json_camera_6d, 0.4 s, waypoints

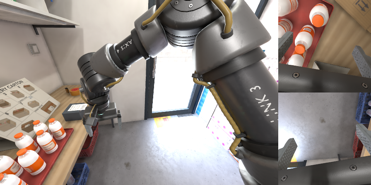R -145 162 417, 0 88 48, -96 14 -26, 110. L -562 216 256, 0 88 48, -96 14 -26, 110. Base. Head -17 29. Camera 513, 0 -88 -48
{"right": {"position": [-0.145, 0.162, 0.417], "rotation": [0.295, 0.456, -0.840, -0.956, 0.141, -0.259], "gripper": 0.110}, "left": {"position": [-0.562, 0.216, 0.256], "rotation": [0.295, 0.457, -0.839, -0.955, 0.142, -0.259], "gripper": 0.110}, "base": [0.000, 0.000, 0.000], "head": [-0.299, 0.498]}

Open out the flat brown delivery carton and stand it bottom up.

{"right": {"position": [-0.145, 0.162, 0.417], "rotation": [0.295, 0.457, -0.839, -0.956, 0.141, -0.259], "gripper": 0.110}, "left": {"position": [-0.562, 0.215, 0.256], "rotation": [0.295, 0.457, -0.839, -0.955, 0.141, -0.259], "gripper": 0.110}, "base": [0.000, 0.000, 0.247], "head": [-0.289, 0.500]}
